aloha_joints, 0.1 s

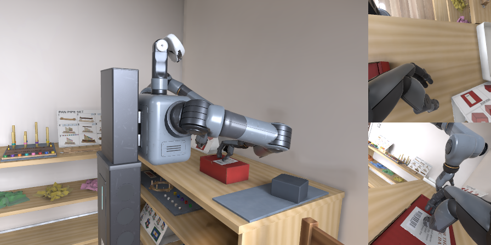R joints 70 40 -85 81 -30 46 100, 475 115 865, -21 36 -91, -12 91 39, 14, tips 16 31 123, 25 62 125, 6 62 124, -13 40 67. L joints 114 74 -125 112 -105 77 85, 511 349 916, 68 63 -37, 53 -7 85, 42, tips 17 -18 124, 26 -76 125, 6 -76 125, -13 -40 67. Torso joints 573. Base. Camera -354 -895 1216, 50 86 -13, 87 -50 3
[1.995, 1.299, -2.189, 1.951, -1.827, 1.343, 1.477, 0.44, 0.017, -0.018, 0.124, 0.026, -0.076, 0.125, 0.006, -0.076, 0.125, -0.013, -0.040, 0.067, 1.218, 0.690, -1.476, 1.409, -0.531, 0.801, 1.746, 0.15, 0.016, 0.031, 0.123, 0.025, 0.062, 0.125, 0.006, 0.062, 0.124, -0.013, 0.040, 0.067, 0.573, 0.000, 0.000, 0.000]

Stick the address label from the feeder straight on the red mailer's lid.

[1.994, 1.304, -2.191, 1.947, -1.836, 1.336, 1.467, 0.45, 0.017, -0.017, 0.124, 0.026, -0.077, 0.125, 0.006, -0.077, 0.125, -0.013, -0.040, 0.066, 1.205, 0.715, -1.492, 1.476, -0.551, 0.755, 1.776, 0.28, 0.017, 0.019, 0.125, 0.024, 0.063, 0.125, 0.006, 0.063, 0.124, -0.013, 0.040, 0.067, 0.572, 0.000, 0.000, 0.000]
